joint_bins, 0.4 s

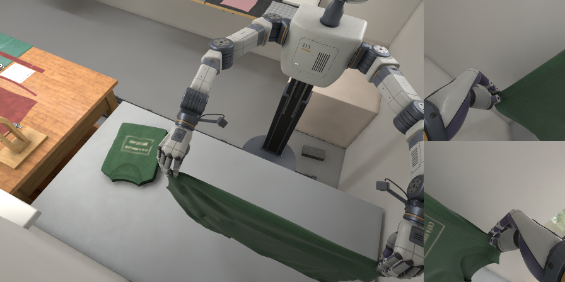R joints 97 20 -81 34 71 -38 14, 885 -235 578, 47 4 -88, 88 8 47, 1, tips 13 36 125, 21 52 126, 2 53 126, -13 49 122, -28 49 109. L joints 98 31 -82 33 83 -37 1, 867 371 579, 47 -1 -88, -88 3 -47, 0, tips 17 -38 125, 22 -52 126, 9 -52 126, -13 -47 122, -28 -49 109. Torso joints 894. Base. Camera 1159 -1 1299, -50 -22 -84, -45 89 4

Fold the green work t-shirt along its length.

122 126 127 126 120 143 136 0 128 128 128 128 128 128 128 128 128 128 128 128 128 128 128 120 128 129 128 124 143 132 0 128 128 128 128 128 128 128 128 128 128 128 128 128 128 128 128 128 128 128
